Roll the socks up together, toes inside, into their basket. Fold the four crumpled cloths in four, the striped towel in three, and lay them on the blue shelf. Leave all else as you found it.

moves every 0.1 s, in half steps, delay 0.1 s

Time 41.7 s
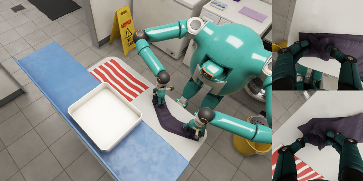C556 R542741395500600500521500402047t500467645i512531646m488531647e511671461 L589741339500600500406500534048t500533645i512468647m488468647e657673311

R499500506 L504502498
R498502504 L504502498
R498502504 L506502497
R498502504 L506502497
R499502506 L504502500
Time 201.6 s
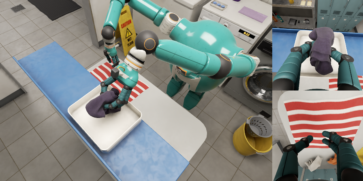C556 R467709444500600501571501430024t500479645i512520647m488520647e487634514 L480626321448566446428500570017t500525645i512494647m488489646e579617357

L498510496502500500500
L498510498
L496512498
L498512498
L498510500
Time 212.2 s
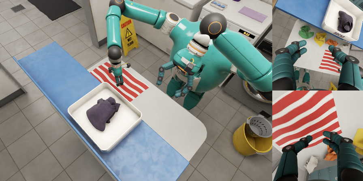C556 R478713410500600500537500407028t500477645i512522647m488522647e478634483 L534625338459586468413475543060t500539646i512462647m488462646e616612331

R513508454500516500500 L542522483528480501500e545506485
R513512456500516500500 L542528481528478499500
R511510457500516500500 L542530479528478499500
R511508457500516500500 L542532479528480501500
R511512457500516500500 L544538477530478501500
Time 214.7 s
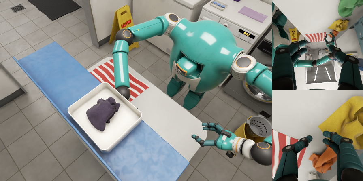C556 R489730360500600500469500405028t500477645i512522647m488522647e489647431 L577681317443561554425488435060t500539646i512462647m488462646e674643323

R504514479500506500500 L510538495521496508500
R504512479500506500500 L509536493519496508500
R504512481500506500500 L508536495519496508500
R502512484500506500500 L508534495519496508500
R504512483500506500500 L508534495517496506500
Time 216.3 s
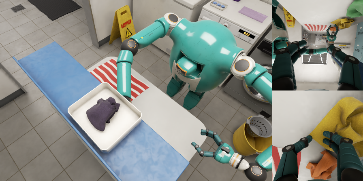C556 R490738351500600499460500408028t500477645i512522647m488522647e495656422 L580697315432534565430500428060t500539646i512462647m488462646e674655322

R498514500
hold
R500500500
hold
hold
R500502500
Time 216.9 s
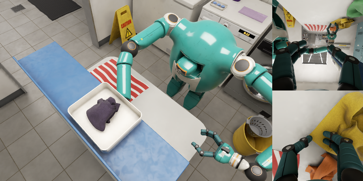C556 R489741351500600499460499409028t500477645i512522647m488522647e495658422 L580697315432534565430500428060t500539646i512462647m488462646e674655322

R500504500
R500506500
R500506500
hold
R500504500
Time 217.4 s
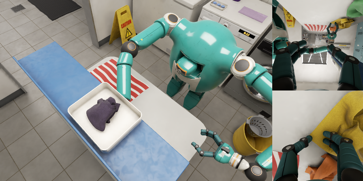C556 R489743351500600499460499409028t500477645i512522647m488522647e496659422 L580697315432534565430500428060t500539646i512462647m488462646e674655322

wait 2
Rt500504500i500495500m500496500
Rm500495500
R500504500t500504500i500495500
Rt500504500i500495500m500495500
Rt500504500i500495500m500495500
R500504502502502500500t500504500i500495500m500495500
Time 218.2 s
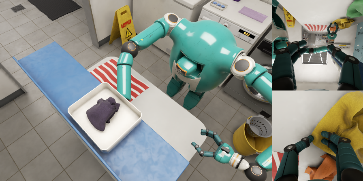C556 R489743351500600499460499409018t500481645i512517647m488517646e496659421 L580697315432534565430500428060t500539646i512462647m488462646e674655322

R500506502t500504500i500495500m500495500
Rt500504500i500495500m500496500
R500504502t500504500i500495500m500496500
Rt500504500i500495500m500496500
Rt500504500i500496500m500496500
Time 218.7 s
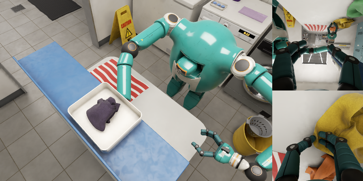C556 R489743351500600500459500409005t500487645i512509646m488510646e496659421 L580697315432534565430500428060t500539646i512462647m488462646e674655322

Rt500504500i500496500m500496500
Rt500504500i500496500m500496500
R500506500t500505500i500496500m500496500
R500506500i500495500m500495500
Rt500501500i500494500m500494500
R500506502t500503499i500497499m500498499
R500506502t500516492i500488494m500489494
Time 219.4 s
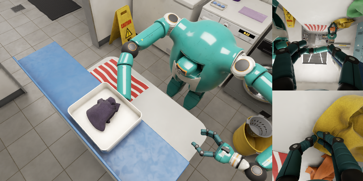C556 R489742351500600500459500409000t500489647i512504648m488505648e496659421 L580697315432534565430500428060t500539646i512462647m488462646e674655322

Rt500528485i500480489m500480489
R500504502t500534478i500474484m500474485
hold
hold
R500504500
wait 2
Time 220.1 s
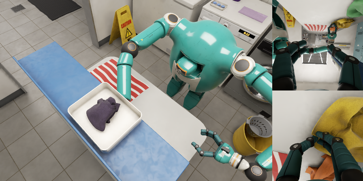C556 R489743351500600500459500409000t500494645i512503647m488504646e496659421 L580697315432534565430500428060t500539646i512462647m488462646e674655322

hold
R500506500
hold
hold
hold
R500504500
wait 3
R509488507500496500500
R517470512500492500500
R521456512500490500500
R523454512500490500500
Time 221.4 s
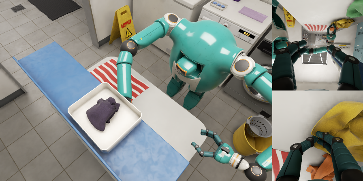C556 R491740353500600500462500408000t500494645i512503647m488504646e494657423 L580697315432534565430500428060t500539646i512462647m488462646e674655322

R523456512502490500500
R525454509504488498500
R527452509506484497500e504466502
R529450509506482499500
R531448511506482499500
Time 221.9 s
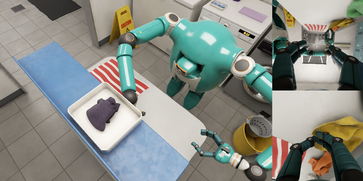C556 R498727355500600502472502404000t500494645i512503646m488504646e493648425 L580697315432534565430500428060t500539646i512462647m488462646e674655322

R533448510506482499500
R533444508506480499500
R535440508508480499500
R535438508508478499500e517464494
R535440508508478499500e519464494
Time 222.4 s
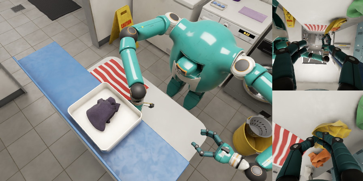C556 R507712358500600507490507401000t500494645i512503646m488504646e495639425 L580697315432534565430500428060t500539646i512462647m488462646e674655322

R533440506508476499500e518468496
R529442507508476499500e517472492
R523442506504474504500
R519442504501472508500
R517444504497472510500
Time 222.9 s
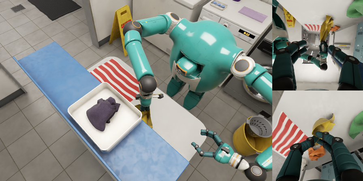C556 R515696360497599513512513402000t500494645i512502646m488504646e500630424 L580697315432534565430500428060t500539646i512462647m488462646e674655322

R517444504497472512500
R517442504498470514500
R517442504496468515500e517458510
R515442504496468515500e517458512
R515444504496468515500e514464515
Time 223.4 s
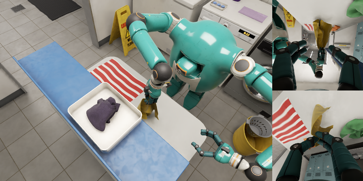C556 R519680360482598507538513408000t500495644i512502646m488504646e504620426 L580697315432534565430500428060t500539646i512462647m488462646e674655322

R513446505496466515500e513466513
R513448505498466514500e510468519
R510448503496466515500
R510450503496466515500
R508458503496466515500
